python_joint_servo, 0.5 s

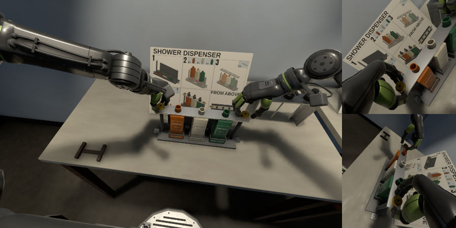R joints 99 60 -101 101 119 -59 -45, 457 -207 175, -1 -1 -100, 21 98 -1, 32, tips 15 23 124, 24 71 125, 6 70 125, -10 41 66, -22 39 60. L joints 122 37 -125 121 67 -47 71, 458 91 175, -1 1 -100, -91 40 1, 32, tips 15 -23 125, 23 -70 125, 6 -70 125, -10 -40 66, -21 -39 59. Torso joints 425. Base. Head 7 50. Camera 99 8 569, 64 8 -77, 12 -99 0
right.servo_j([1.735, 1.044, -1.755, 1.755, 2.085, -1.038, -0.790])
right.gripper.move(0.032)
right.move_thumb(0.015, 0.023, 0.124)
right.move_index(0.024, 0.071, 0.125)
right.move_middle(0.006, 0.070, 0.125)
right.move_ring(-0.010, 0.041, 0.066)
right.move_little(-0.022, 0.039, 0.060)
left.servo_j([2.121, 0.640, -2.189, 2.107, 1.168, -0.812, 1.244])
left.gripper.move(0.032)
left.move_thumb(0.015, -0.023, 0.125)
left.move_index(0.023, -0.070, 0.125)
left.move_middle(0.006, -0.070, 0.125)
left.move_ring(-0.010, -0.040, 0.066)
left.move_little(-0.021, -0.039, 0.059)
torso.move(0.425)
base.move(0.000, 0.000, 0.000)
head.move(0.122, 0.873)

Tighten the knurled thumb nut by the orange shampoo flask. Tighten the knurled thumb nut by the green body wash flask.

right.servo_j([1.659, 0.710, -1.680, 1.315, 2.271, -1.697, -1.784])
right.move_thumb(0.015, 0.024, 0.124)
right.move_middle(0.006, 0.071, 0.125)
right.move_ring(-0.010, 0.041, 0.065)
right.move_little(-0.021, 0.039, 0.060)
left.servo_j([2.026, 0.332, -2.030, 1.968, 1.339, -1.529, 2.242])
left.gripper.move(0.031)
left.move_thumb(0.015, -0.024, 0.125)
left.move_ring(-0.010, -0.040, 0.065)
torso.move(0.422)
